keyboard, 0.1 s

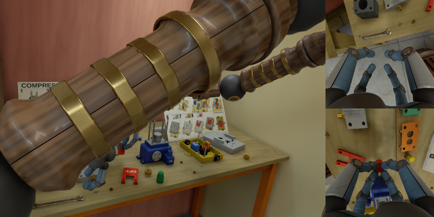R -127 501 1021, -7 100 7, 32 -4 95, 18, tips 0 -19 178, 19 0 177, 0 18 178, -19 -1 178. L -199 437 650, -33 91 23, 53 -2 85, 43, tips 0 31 178, 31 0 179, 0 -31 179, -31 0 179. Camera 601, 3 29 96, 99 -11 0

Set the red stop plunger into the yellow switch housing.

R> d18 r10 s8 j1 x15
